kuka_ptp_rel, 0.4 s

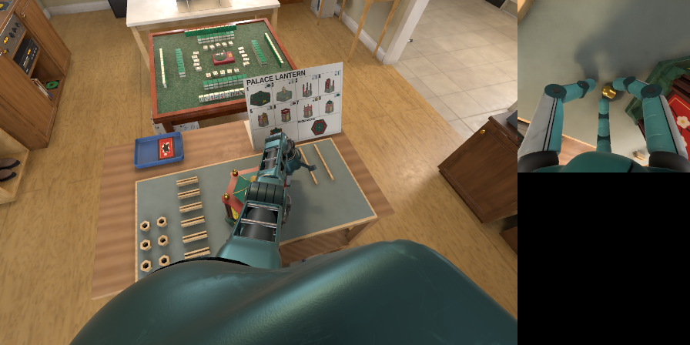R joints 47 43 34 -28 -57 -126, 418 -409 31, -4 13 -99, 0 99 13, 32, tips 0 -23 152, 22 13 153, -22 13 153. Torso joints 752. Base. Head -37 57. Camera 86 -42 834, 43 -33 -84, -60 -80 0

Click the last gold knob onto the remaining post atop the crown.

PTP_REL {A1 -0.02, A2 -0.70, A3 3.16, A4 0.70, A5 -2.19, A6 -1.31}
GRIP(33.5)
